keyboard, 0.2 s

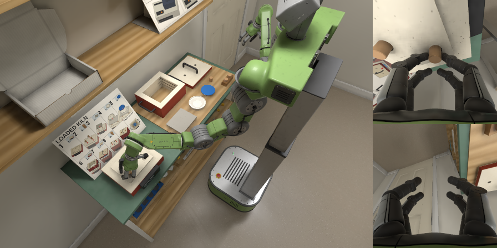R 382 907 1320, -23 93 30, -81 0 -59, 51, tips 18 -34 147, 18 34 147, -18 34 147, -18 -34 147. L -336 1019 410, -38 91 -18, 44 0 -90, 21, tips 18 18 147, 18 -19 147, -18 -13 145, -18 13 145. Base. Camera 1116, -3 82 57, 100 3 0

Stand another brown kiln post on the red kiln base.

L> z5 thumb 0 7 1 index 0 -9 3 middle 0 -3 0 ring 0 3 0
